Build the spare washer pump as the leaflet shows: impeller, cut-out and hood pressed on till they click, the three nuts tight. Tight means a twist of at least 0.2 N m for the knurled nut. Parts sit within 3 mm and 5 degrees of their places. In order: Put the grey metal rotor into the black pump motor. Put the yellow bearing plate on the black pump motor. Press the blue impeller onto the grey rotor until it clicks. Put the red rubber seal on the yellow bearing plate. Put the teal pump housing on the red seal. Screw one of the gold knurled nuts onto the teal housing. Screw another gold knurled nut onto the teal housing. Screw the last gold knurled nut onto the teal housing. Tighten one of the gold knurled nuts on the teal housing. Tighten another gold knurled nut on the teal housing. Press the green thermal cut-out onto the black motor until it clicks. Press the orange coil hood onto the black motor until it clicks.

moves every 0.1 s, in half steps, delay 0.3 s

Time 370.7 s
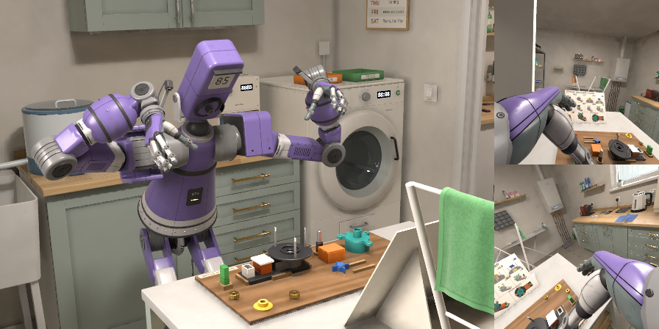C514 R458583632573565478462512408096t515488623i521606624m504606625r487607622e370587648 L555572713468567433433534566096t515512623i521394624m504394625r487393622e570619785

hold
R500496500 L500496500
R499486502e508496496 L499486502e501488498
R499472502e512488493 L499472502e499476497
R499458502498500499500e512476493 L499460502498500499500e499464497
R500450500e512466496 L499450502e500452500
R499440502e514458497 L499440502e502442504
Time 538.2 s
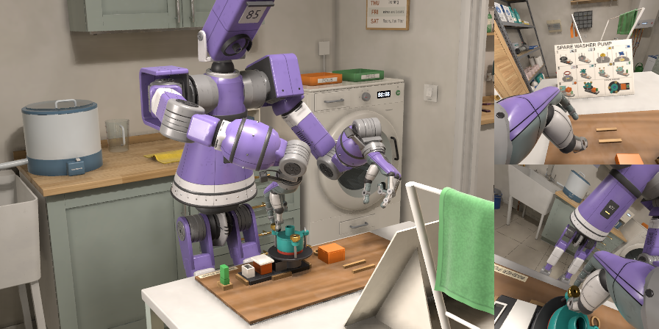C514 R516631631500600499468501595012t515527624i515566626m507543574r490540566e460560621 L583622644467588467429499570023t515480625i515427626m507457574r490460566e570618741

R500500500500508500500t502512497i502489496m500500497r500500497
R500500500500528500500t501511497m500500497e479494494
R500500500500554500500t501512497i501489497m500500497r500500497
R498500499500582500500i501489497m500500497r500500497e430492488
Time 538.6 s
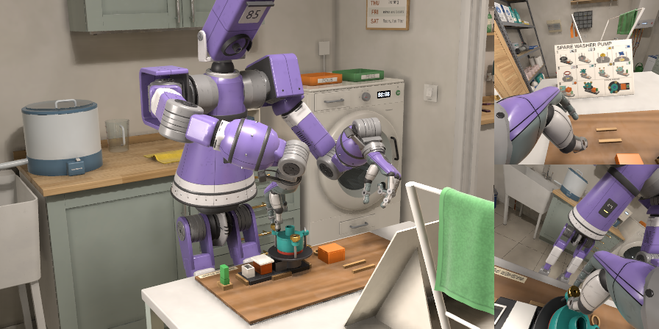C514 R516631631500600499472501596010t515528624i515564625m507544573r490540565e459560621 L583622644467588467429499570023t515480625i515427626m507457574r490460566e570618741

R498500499501600498500m500500497
R501500498501608498500m500500497r500500497e404484493
R501500498501608498500
R501500498501604498500t503511497m500500497r500501497e423464503
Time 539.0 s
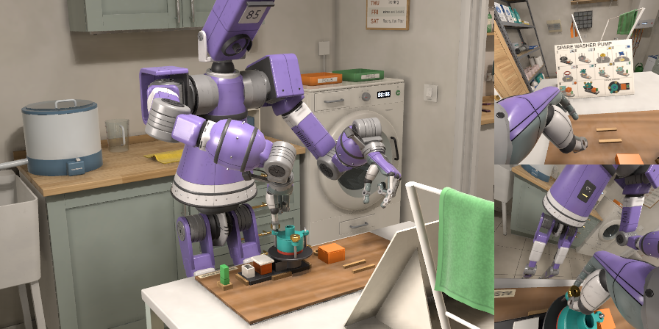C514 R516631631500600499505501600010t514529624i515564625m507544569r490540562e451559619 L583622644467588467429499570023t515480625i515427626m507457574r490460566e570618741

R500500497500602497500
R500500500500576497500m500500497r500501498
R500500500501546498500
R500500500500528500500e505466504
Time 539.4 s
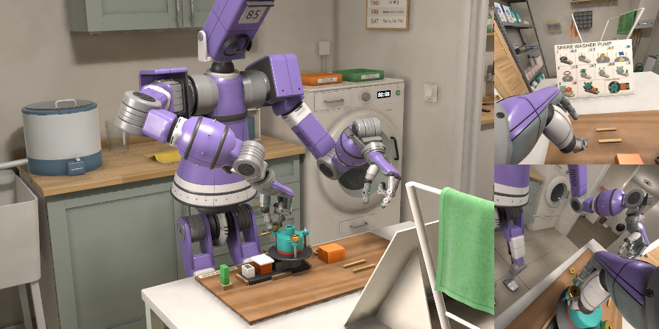C514 R516631631499600500577501563010t515529624i515564625m507544566r490541558e434555619 L583622644467588467429500570023t515480625i515427626m507457574r490460566e570618741

R500500500500522500500t501511497m500501499r499501499
R500500500500522500500
R500500500500520500500e523454506
R501500498500522500500e534444509
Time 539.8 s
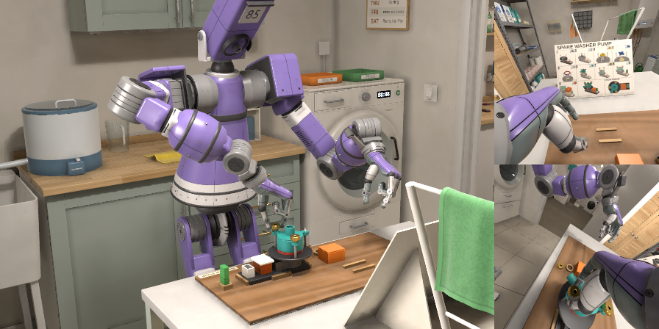C514 R516631631500600500594500534010t515529624i515564625m507544563r490542556e430546620 L583622644467588467429499570023t515480625i515427626m507457574r490460566e570618741

R501500498500522500500e541440512
R497500500500522500500e533456510
R498500503500522500500e506486502
R500502503502534501500e453554488
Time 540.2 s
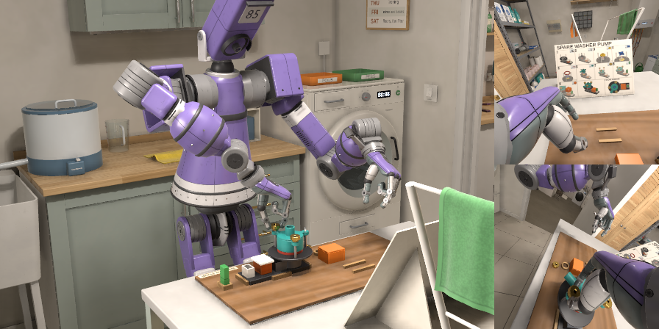C514 R516632631500600500598500520010t515529624i515563625m507545563r489543556e435537621 L583622644467588467429499570023t515480625i515427626m507457574r490460566e569618741

R500500500500552500500
R500498497500564500500e439596490
R500500497500572500500t505512497r500501500
R500500497500588500500e508560493
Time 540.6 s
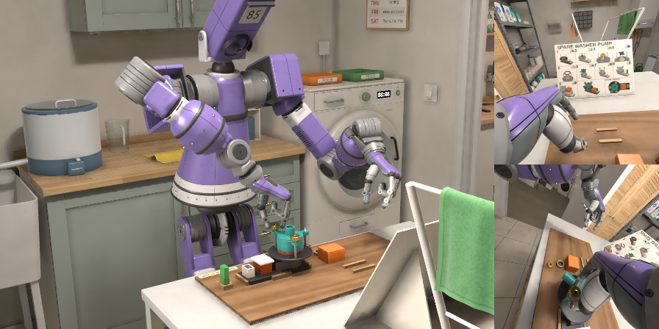C514 R516632632500600500600500505011t513528624i515563625m507545563r489543556e435536621 L584622644466588467429499570023t515480625i515427626m507457574r490460566e570618741

R498500499498604499500
R498500499498608499500e569544493
R500500500500608500500
R500500500499610502500e602528504
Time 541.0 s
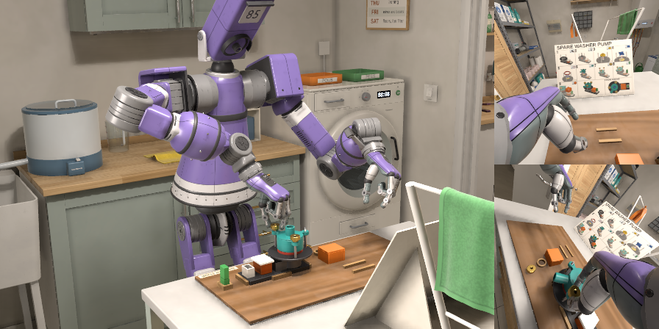C514 R516632631500600501585500447010t515529624i515564625m507545563r489543556e428552620 L583622644467588467429499570023t515480625i515427626m507457574r490460566e570618741

R500500500499612502500e605524509
R500500500499612502500
R500500500500610503500e593508517
R497500500502608504500e594470520
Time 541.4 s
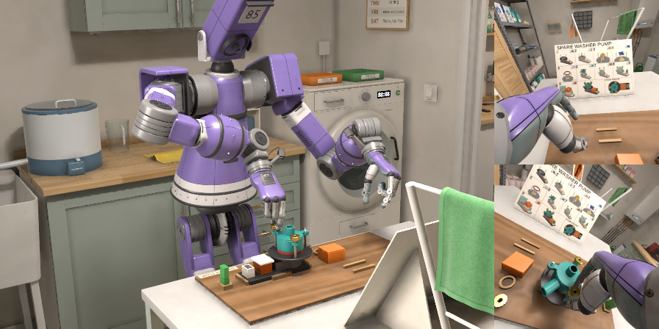C514 R516632631501600501535500406010t515529624i515563625m507545563r489543556e444560619 L583622644467588467429499570023t515480625i515427626m507457574r490460566e570618741

R499500502500604503500e585448524
R500498500500590503500e561462523
R500498500500564503500
R499500502502534501500
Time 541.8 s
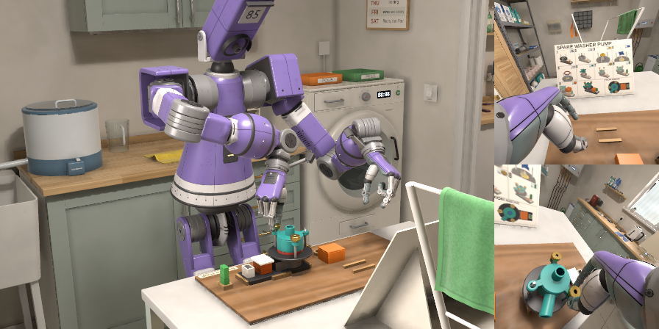C514 R515632631501600500451500413010t515529624i515563625m507545563r489543556e463560622 L583622644467588467429499570023t515480625i515427626m507457574r490460566e570618741

R499500502
hold
hold
Rt501506499i501494499
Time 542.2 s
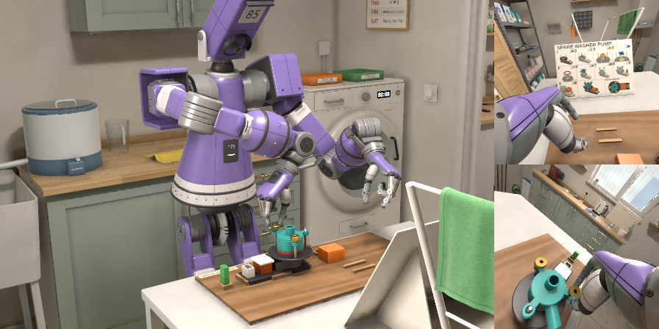C514 R516632631501600499423500436010t515529624i515564625m507545563r489543556e471556625 L583622644467588467429499570023t515480625i515427626m507457574r490460566e570618741

R500500500500498500500t500501500i500499500
R500500500500496500500t500499500i500501500
R500500500500494500500t500499500i500501500
R500494500502484501500t500498500i500502500
R500490500500470500500t500497500i500503500
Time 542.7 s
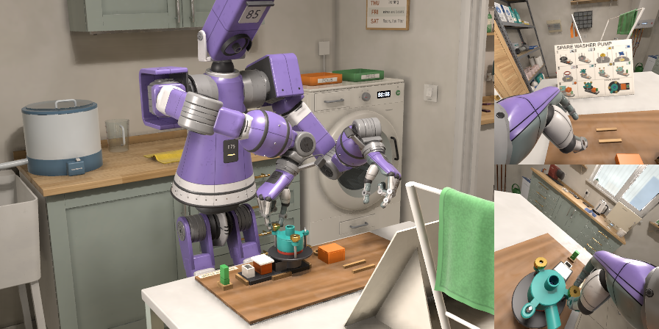C514 R515631631501600499423500436012t515528624i515564626m507545563r489543556e471556625 L583622644467588467429500570023t515480625i515427626m507457574r490460566e570618741

R500490500500440500500e481470492
R498496499500414500500i500503500m500499504r500498504e469464488
R498498499500394500500m500499506r501497506
R500500500500388500500m499500506r501497507e437462483
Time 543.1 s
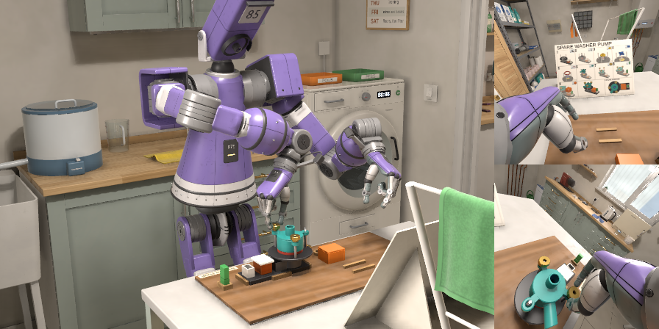C514 R516630631501600500434500425016t515525624i515567626m507545563r489543556e470555625 L583622644467588467429499570023t515480625i515427626m507457574r490460566e570618741

R500500500500384500500m499500506r500499506
R500500500500382500500m499500506r500500504e410464488
R499500502500384500500m500499504e390488487
R499498502500384500500m500500502r500500501e377514492
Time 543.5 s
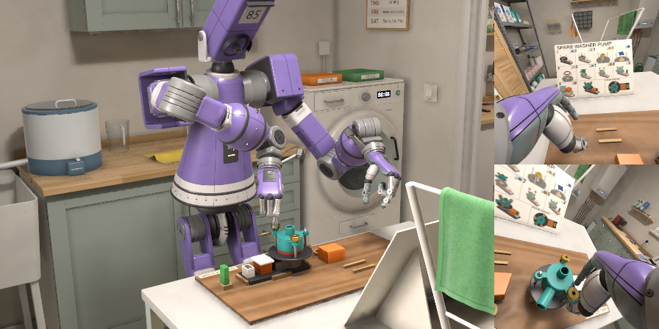C514 R516630631500600500492500400017t515524624i515570626m507544568r490540561e461548622 L583622644467588467429499570023t515480625i515427626m507457574r490460566e570618741

R500500500501386498500m500500501r500500501e380526497
R501500498501390498500
R501500498501418498500
R502498497501448498500
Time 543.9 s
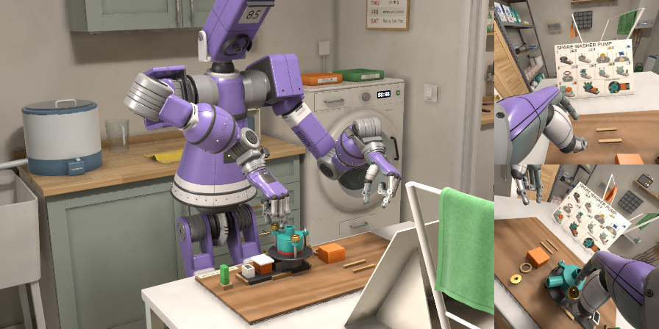C514 R516630631499600499576500435017t515524624i515570626m506543573r490540565e440545619 L583622644466588467429499570023t515480625i515427626m507457574r490460566e570618741

R501500498501468498500
R500500497501472498500
R498500499502472501500
R501500498502472501500
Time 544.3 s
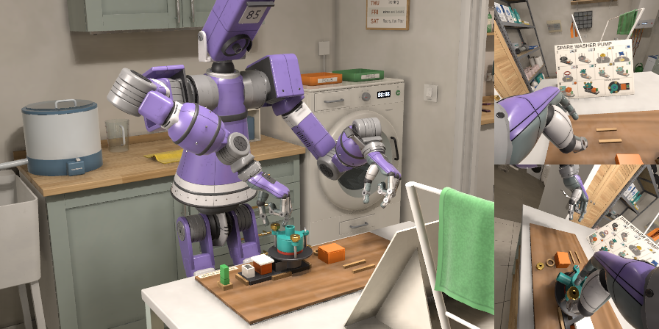C514 R516630631500600499598500481017t515524624i515570626m506543574r490540566e430542620 L583622644467588467429500570023t515480625i515427626m507457574r490460566e570618741

R502500501502472501500e537458511
R500500500500474500500e527472508
R500500497498476499500e509492502
R500502497500476500500
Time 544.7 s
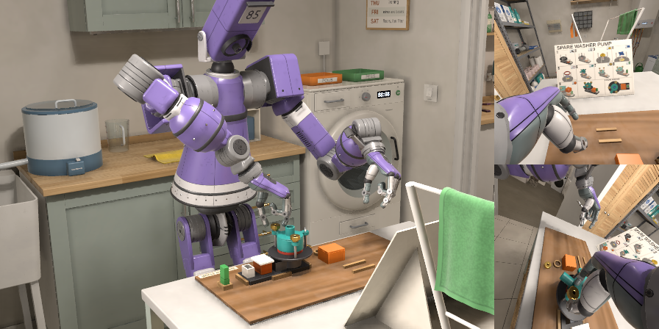C514 R515630631500600500600500499017t515524624i515570626m506543574r490540566e435534622 L583622644467588467429500570023t515480625i515427626m507457574r490460566e570618741

R501498498500476500500
R500500503500476500500
R499500502500476500500
R499500502500478500500
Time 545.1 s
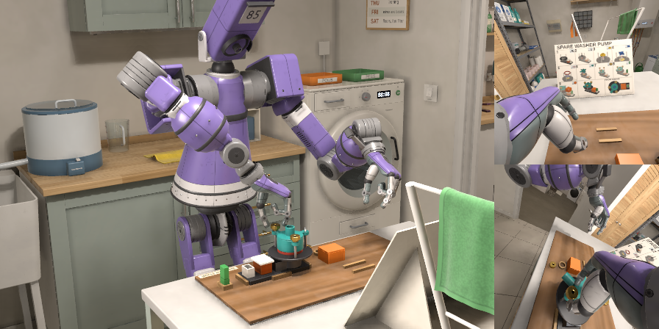C514 R516630631500600499599500516017t515524624i515570626m506543574r490540566e437533622 L583622644466588467429499570023t515480625i515427626m507457574r490460566e570618741

R500500500500478500500e482544496
R500500500500478500500
R500500500500478500500e491540498
R500502500500478500500
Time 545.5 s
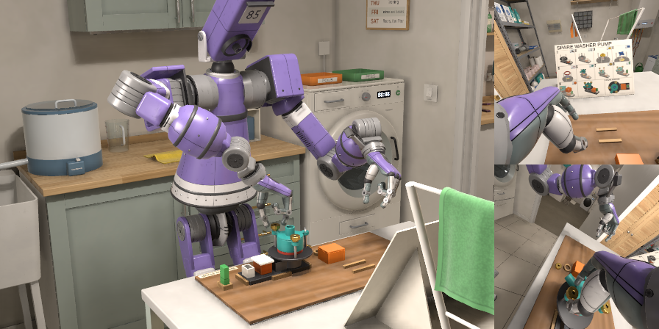C514 R516630631500600499594500534017t515524624i515570626m506543574r490540566e431543620 L583622644467588467429500570023t515480625i515427626m507457574r490460566e570618741

R500502500500460500500e505548497
R500500500500426500500
R500502500502396501500
R502498501500384500500e591530498
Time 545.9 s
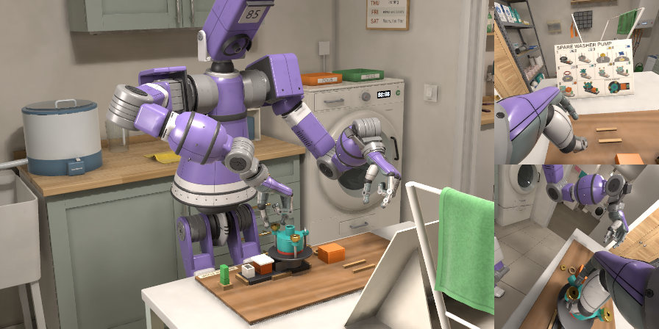C514 R516630631500600499588500547017t515524624i515570626m506543574r490540566e429551620 L583622644467588467429499570023t515480625i515427626m507457574r490460566e570618741

R502500501500386500500
R502498501499388502500e603506508
R500504500499404502500
R501506498499428502500
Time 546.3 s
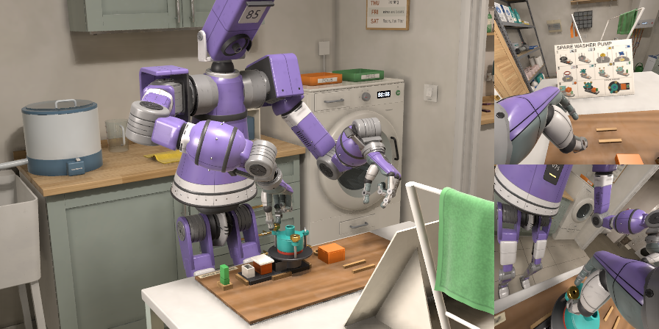C514 R515630631500600500544500590017t515524624i515570626m506543574r490540566e439560619 L583622644467588467429499570023t515480625i515427626m507457574r490460566e570618741

R500510500499456502500
hold
hold
hold
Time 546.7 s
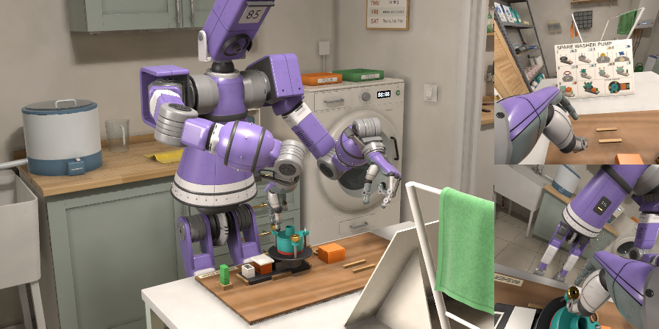C514 R515631631501600501479500598017t515524624i515570626m506543574r490540566e456562620 L583622644467588467429499570023t515480625i515427626m507457574r490460566e570618741

hold
Rt500505500i500494500
R498502499500502500500
Ri500494500
R498500499500504500500t500499500i500494500
R500500500t501502500i500496499
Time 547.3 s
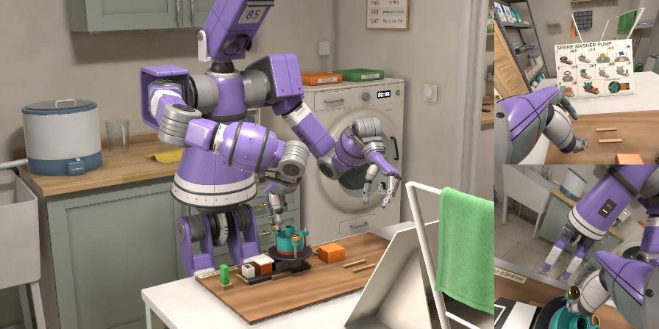C514 R515631631500600500472500596016t515525624i515569626m506543574r490540566e458563621 L583622644467588467429499570023t515480625i515427626m507457574r490460566e570618741

R500500500500504500500t501507498i501492497m500500499r500500499
R500500500500504500500t502511497i502488496m500500497r500500497e500492500
R500500500500508500500t501512497
R501500498500528500500m500500497r500500497
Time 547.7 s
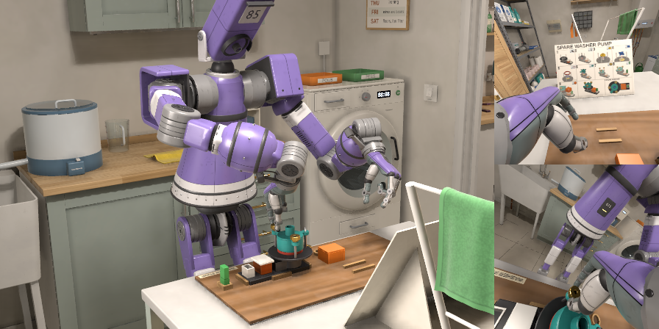C514 R515632631500600500474500596012t514527624i515565626m506543574r490540566e457563621 L583622644467588467429499570023t515480625i515427626m507457574r490460566e570618741

R500500500500556500500m500500497r500500497
R500500500498584499500m500500497e423496488
R498500499498604499500m500500497r500500497
R500500497501612498500e400482495
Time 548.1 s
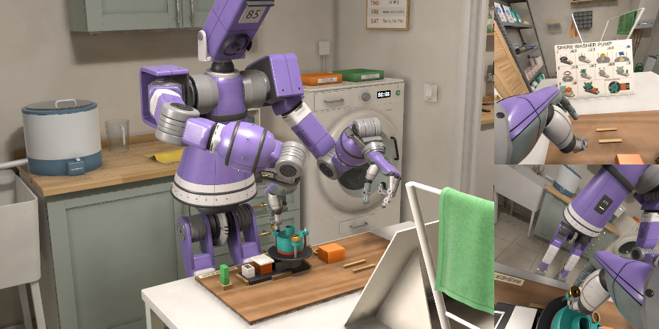C514 R515632631500600500483500598010t514528624i516563625m506543571r490540563e456562621 L583622644467588467429499570023t515480625i515427626m507457574r490460566e570618741

R500500497501614498500m500500497r500501497
R500500497501604498500
R500500497500598500500t503510498m500500497r500501498e449450506
R500500497500582497500e481430505
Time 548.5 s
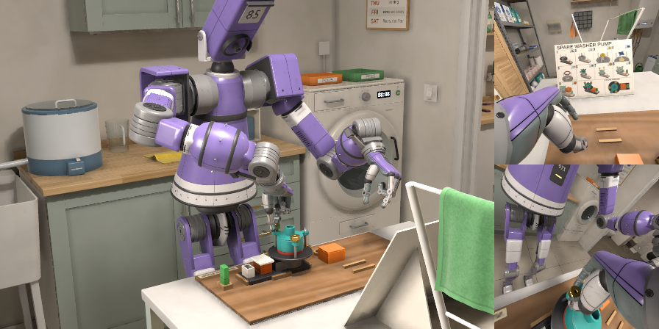C514 R515632631500600499548501588010t514529624i516564625m506544567r490540559e438560619 L583622644466588467429499570023t515480625i515427626m507457574r490460566e570618741

R500500497500562497500m500501498r500501499
R498500499498548499500e519434505
R498500499500542500500e523442506
R499500502502540501500
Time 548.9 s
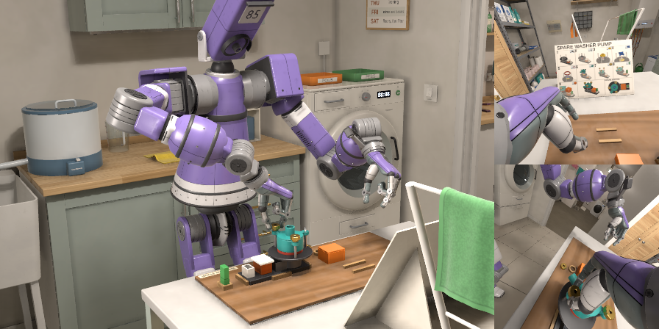C514 R516632631500600499592501538010t515529624i516564626m506544564r490542557e428551620 L583622644467588467429500570023t515480625i515427626m507457574r490460566e570618741

R499500502502540501500
R497502500500556500500
R498502499500578500500
R500500497498596499500e500570497
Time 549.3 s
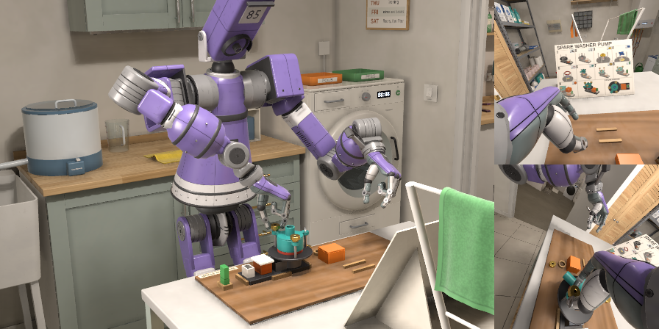C514 R516632631500600499599500512010t516529624i516564626m506544563r490542557e431541620 L583622644467588467429499570023t515480625i515427626m507457574r490460566e570618741

R500500497498606499500
R500500497498614499500e569544493
R498502499500618500500
R498500499499618502500e607538500
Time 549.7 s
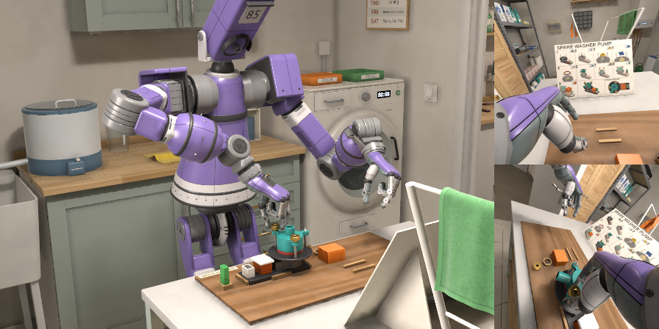C514 R516632631500600500592501460010t515530624i515564626m506545563r490542557e426555620 L583622644467588467429499570023t515480625i515427626m507457574r490460566e570618741

R498500499499616502500
R497502500499618502500e608518514
R499502502500618503500e608480519
R499500502500608503500e598454521
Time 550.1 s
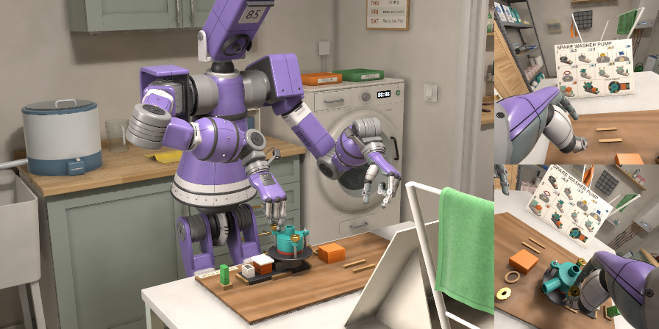C514 R516632631501600501536500407010t516529624i516563625m506544563r490542557e442563619 L583622644467588467429499570023t515480625i515427626m507457574r490460566e570618741

R499500502500594503500e578452521
R499500502500570503500e553462516
R499498502500536503500
hold
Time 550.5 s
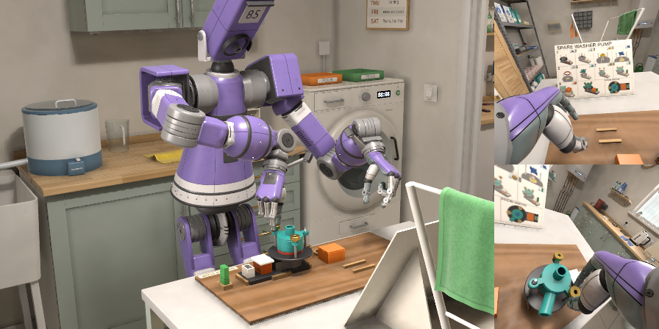C514 R516632631502600500466500406011t515528625i516563625m506544563r490542557e462562622 L583622644467588467429500570023t515480625i515427626m507457574r490460566e570618741

hold
R499500502502498501500t501510497i501491497r500501499
Rt500504499i500496499
R500500500500496500500t500499500i500501500r500499500
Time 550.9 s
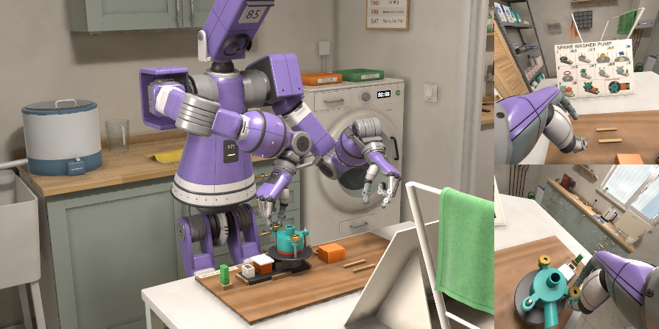C514 R515632631501600499431500427011t515528625i516563625m506544563r490542557e469557624 L583622644467588467429499570023t515480625i515427626m507457574r490460566e570618741

R498500499500494500500t500499500r500499501
R497494500500486500500t500498500i500502500
R500490500500470500500t500498500i500502500
R500490500500440500500t500496500i500505500m500500501e478468493
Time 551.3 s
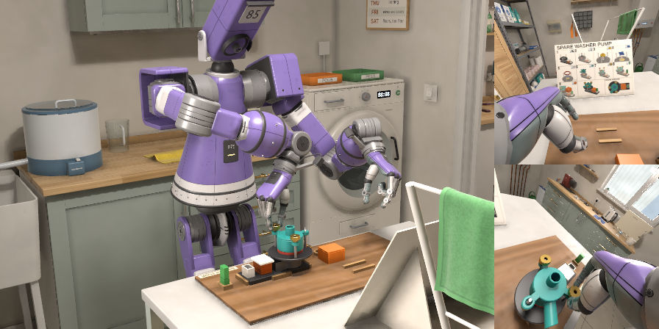C514 R515632631500600500433500426012t515527624i515564625m506544563r490543556e469557624 L583622644467588467429499570023t515480625i515427626m507457574r490460566e570618741

R500496500500414500500t500497500m500499505r500499504e461460487
R500498500500398500500t500499500m500498507r500499505
R500500500500394500500m500499507r500499505e434466484
R500500500500396500500m500500506r500499505
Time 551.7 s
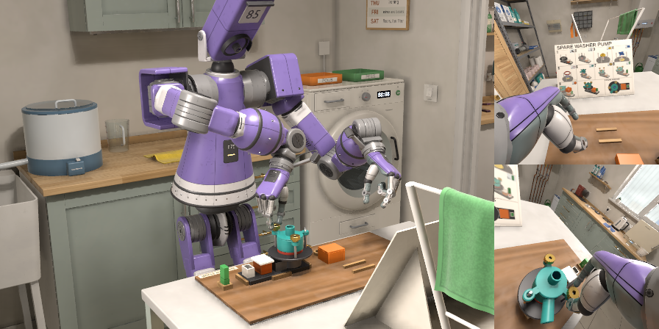C514 R515631631500600500444500417015t515525625i515566626m506544563r490542557e466554623 L583622644467588467429499570023t515480625i515427626m507457574r490460566e570618741

R500500500500394500500m500501504r500499504e413470490
R500498500500394500500m500500502e397490492
R500498500501394498500m500501502r500500502e387506495
R497502500503394500500e393520500
